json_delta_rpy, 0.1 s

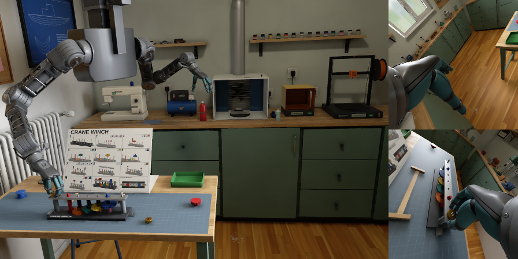R 270 -565 98, -1 -1 -100, 100 10 -1, 34, tips 12 23 124, 24 71 125, 6 72 126, -10 41 59. L 303 438 353, 0 0 -100, -100 0 0, 96, tips 15 12 123, 21 -106 124, 4 -106 125, -13 -107 122. Base. Camera 1409 -1138 660, -57 77 -28, 81 58 -5

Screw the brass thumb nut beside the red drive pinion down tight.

{"right": {"position": {"x": 0.6, "y": -0.7, "z": 0.2}, "rotation": {"roll": 0.2, "pitch": 0.3, "yaw": 9.6}, "ring": {"ring_x": 0.0, "ring_y": -1.9, "ring_z": 2.4}}}
